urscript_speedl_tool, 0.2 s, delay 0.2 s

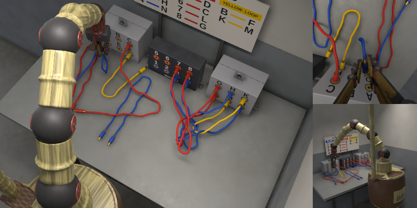R -202 1312 1013, 2 99 15, -99 0 16, 15. Base. Camera 1450, 2 87 50, 100 -2 0

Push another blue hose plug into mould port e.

speedl(in_tool([-0.044, -0.014, 0.163, 0.00, 0.29, 0.26]), a=5)
rq_move(255)
set_base([0.000, 0.000, 0.00])
